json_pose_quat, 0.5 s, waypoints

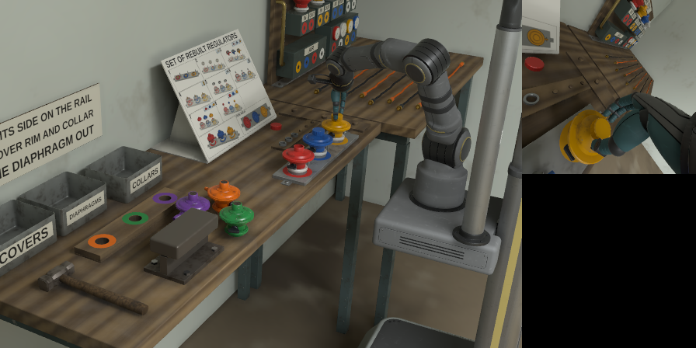R 408 -146 93, 0 0 -100, 17 -99 0, 41, tips 12 13 104, 20 66 106, 5 66 105. Base. Camera -254 1806 850, 38 -82 -42, -90 -43 4
{"arm": {"position": [0.408, -0.146, 0.093], "rotation": [0.001, -0.996, -0.086, 0.000], "gripper": 0.041, "thumb": [0.012, 0.013, 0.104], "index": [0.020, 0.066, 0.106], "middle": [0.005, 0.066, 0.105]}, "base": [0.000, 0.000, 0.000]}

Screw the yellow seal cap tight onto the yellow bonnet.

{"arm": {"position": [0.407, -0.144, 0.091], "rotation": [-0.003, -0.818, -0.575, 0.000], "thumb": [0.012, 0.012, 0.104], "index": [0.020, 0.067, 0.105], "middle": [0.005, 0.065, 0.105]}}
